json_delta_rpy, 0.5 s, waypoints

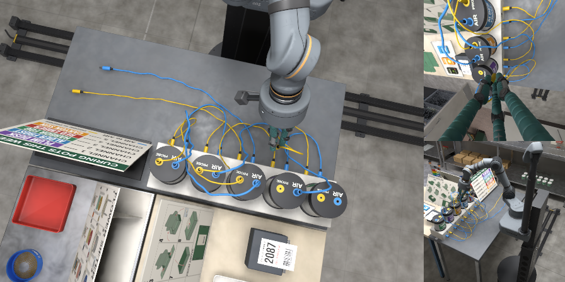R 585 85 315, 29 18 -94, -73 -59 -34, 15. Base. Camera 769 -69 1058, -20 -1 -98, -19 98 3

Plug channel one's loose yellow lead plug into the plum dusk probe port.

{"arm": {"position": {"x": 81.4, "y": 45.7, "z": -33.9}, "rotation": {"roll": 8.7, "pitch": -5.1, "yaw": -4.6}, "grip": 0.00}, "base": {"forward": 0.0, "left": -0.1, "turn_left": 0.0}}
